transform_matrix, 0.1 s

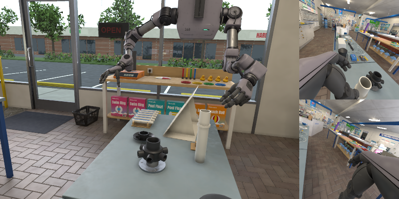R 322 -525 283, 38 0 -93, 65 -71 27, 96, tips 15 -12 123, 26 105 124, 5 106 125, -16 106 122, -40 102 103. L 632 129 300, 4 -70 -72, -100 -6 0, 63, tips 15 -8 124, 24 -86 125, 5 -86 125, -11 -40 66, -27 -38 59. Base. Camera 1478 -31 497, -95 -19 -25, -20 98 4
right matrix: 0.658 0.650 0.379 0.322 0.703 -0.712 0.001 -0.525 0.270 0.266 -0.925 0.283; gripper: 0.096; thumb: 0.015 -0.012 0.123; index: 0.026 0.105 0.124; middle: 0.005 0.106 0.125; ring: -0.016 0.106 0.122; little: -0.040 0.102 0.103
left matrix: 0.041 -0.998 0.037 0.632 -0.717 -0.055 -0.695 0.129 0.696 0.002 -0.718 0.300; gripper: 0.063; thumb: 0.015 -0.008 0.124; index: 0.024 -0.086 0.125; middle: 0.005 -0.086 0.125; ring: -0.011 -0.040 0.066; little: -0.027 -0.038 0.059
base: 0.000 0.000 0.000

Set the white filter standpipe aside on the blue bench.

right matrix: 0.658 0.651 0.379 0.322 0.703 -0.711 0.002 -0.525 0.271 0.265 -0.926 0.284
left matrix: 0.002 -1.000 0.003 0.636 -0.706 -0.003 -0.708 0.110 0.708 0.000 -0.706 0.288; index: 0.024 -0.086 0.126
